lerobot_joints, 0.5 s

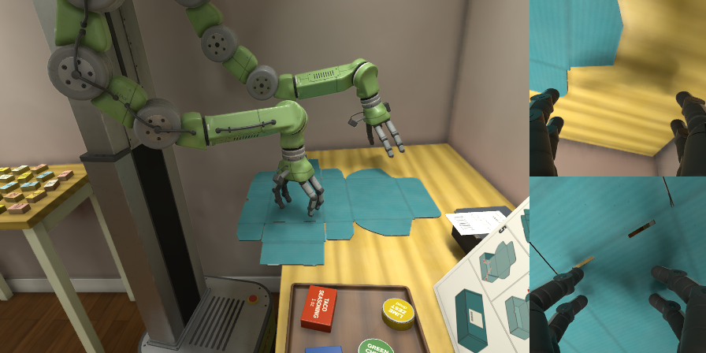R joints -30 -23 53 59 148 104 18, 394 -11 30, 3 3 -100, -94 34 -2, 75, tips 18 -46 146, 18 45 146, -18 46 146, -18 -45 147. L joints 13 19 11 66 154 92 73, 631 315 80, 33 5 -94, -38 92 -8, 126, tips 19 74 147, 18 -74 147, -18 -74 147, -18 74 147. Torso joints 803. Base. Camera 565 -782 521, -29 85 -44, 96 27 -10
{"right_j1.pos": -30.5, "right_j2.pos": -22.9, "right_j3.pos": 52.6, "right_j4.pos": 58.8, "right_j5.pos": 147.8, "right_j6.pos": 104.2, "right_j7.pos": 17.7, "right_grip.pos": 59, "right_thumb_x.pos": 18.4, "right_thumb_y.pos": -45.5, "right_thumb_z.pos": 146.3, "right_index_x.pos": 18.4, "right_index_y.pos": 45.5, "right_index_z.pos": 146.5, "right_middle_x.pos": -18.4, "right_middle_y.pos": 45.5, "right_middle_z.pos": 146.5, "right_ring_x.pos": -18.4, "right_ring_y.pos": -45.5, "right_ring_z.pos": 146.6, "left_j1.pos": 12.6, "left_j2.pos": 19.3, "left_j3.pos": 10.7, "left_j4.pos": 66.1, "left_j5.pos": 154.1, "left_j6.pos": 91.5, "left_j7.pos": 73.2, "left_grip.pos": 100, "left_thumb_x.pos": 18.5, "left_thumb_y.pos": 73.8, "left_thumb_z.pos": 146.9, "left_index_x.pos": 18.4, "left_index_y.pos": -74.1, "left_index_z.pos": 146.5, "left_middle_x.pos": -18.4, "left_middle_y.pos": -74.1, "left_middle_z.pos": 146.5, "left_ring_x.pos": -18.4, "left_ring_y.pos": 74.1, "left_ring_z.pos": 146.5, "t1.pos": 803.0, "forward.pos": 0.0, "left.pos": 0.0, "turn_left.pos": 0.0}

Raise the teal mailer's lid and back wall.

{"right_j1.pos": -35.2, "right_j2.pos": -22.3, "right_j3.pos": 52.1, "right_j4.pos": 57.0, "right_j5.pos": 146.9, "right_j6.pos": 104.5, "right_j7.pos": 12.7, "right_grip.pos": 60, "right_thumb_x.pos": 18.3, "right_thumb_y.pos": -45.6, "right_thumb_z.pos": 146.5, "right_index_x.pos": 18.4, "right_index_y.pos": 45.4, "right_index_z.pos": 147.1, "right_middle_x.pos": -18.4, "right_middle_y.pos": 45.4, "right_middle_z.pos": 147.1, "right_ring_x.pos": -18.4, "right_ring_y.pos": -45.4, "right_ring_z.pos": 147.1, "left_j1.pos": 12.6, "left_j2.pos": 25.0, "left_j3.pos": 9.4, "left_j4.pos": 61.0, "left_j5.pos": 154.6, "left_j6.pos": 89.6, "left_j7.pos": 75.8, "left_grip.pos": 100, "left_thumb_x.pos": 18.4, "left_thumb_y.pos": 74.0, "left_thumb_z.pos": 146.6, "left_index_x.pos": 18.4, "left_index_y.pos": -74.1, "left_index_z.pos": 146.5, "left_middle_x.pos": -18.4, "left_middle_y.pos": -74.1, "left_middle_z.pos": 146.5, "left_ring_x.pos": -18.4, "left_ring_y.pos": 74.1, "left_ring_z.pos": 146.5, "t1.pos": 803.0, "forward.pos": -0.1, "left.pos": 0.0, "turn_left.pos": 0.0}
